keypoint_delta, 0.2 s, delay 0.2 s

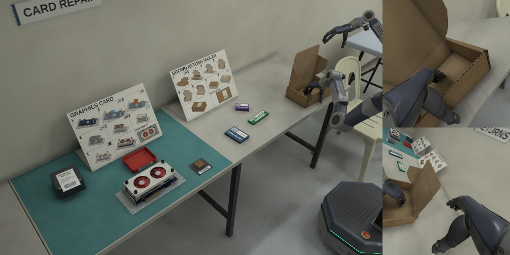R 883 920 1950, -24 97 2, -97 -24 7, 96, tips 15 -12 123, 21 106 124, 4 106 125, -12 107 122, -28 105 102. L 762 1171 1739, 0 100 -1, 38 -1 -93, 96, tips 15 9 123, 22 -106 124, 4 -107 125, -12 -107 122, -28 -104 102. Base. Camera 1988, 0 63 78, 100 0 0

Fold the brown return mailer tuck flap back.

R474498501500501498500501503t499501500i500501500m500500500l500500500 L496511503506494490504504489t500499500m498497501l500500500
